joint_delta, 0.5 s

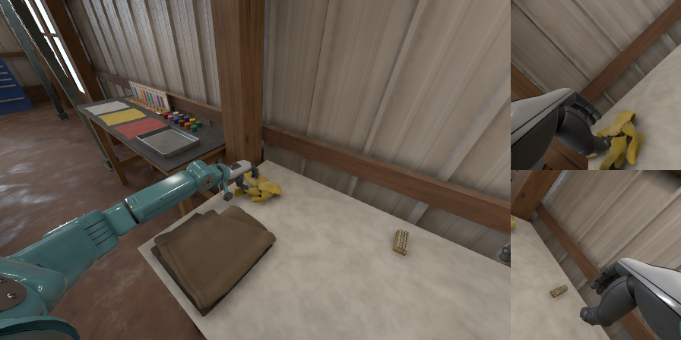R joints 30 61 -17 132 38 -67 39, 501 -276 247, 37 7 -93, 91 16 37, 38, tips 16 20 124, 21 73 125, 4 73 126. L joints 38 48 -32 87 47 -29 9, 637 326 122, 45 -12 -88, -86 22 -47, 36, tips 15 -21 125, 21 -72 125, 4 -72 125. Torso joints 317. Base. Head 28 36. Camera 142 41 588, 71 38 -59, 47 -88 0

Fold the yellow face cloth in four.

Rt500501500i500500500m500500500 L506492494477503514487500t500500500i500500500m500500500
